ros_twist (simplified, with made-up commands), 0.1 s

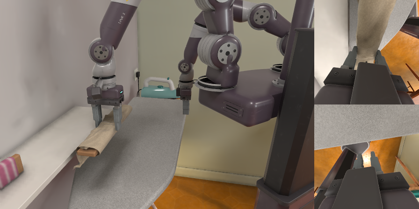R 361 71 972, -3 -4 -100, 78 -63 1, 24. L 163 517 1095, 0 0 -100, -66 -76 1, 52. Base. Camera -446 689 1410, 81 -46 -37, -49 -87 0

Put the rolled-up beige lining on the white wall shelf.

right_twist: {linear: {x: 0.000, y: 0.000, z: 0.000}, angular: {x: 0.00, y: 0.00, z: 0.00}}
right_gripper: {position: 0.024}
left_twist: {linear: {x: 0.074, y: 0.091, z: -0.016}, angular: {x: 0.00, y: 0.00, z: 0.00}}
left_gripper: {position: 0.050}
cmd_vel: {linear: {x: 0.000, y: 0.000}, angular: {z: 0.00}}
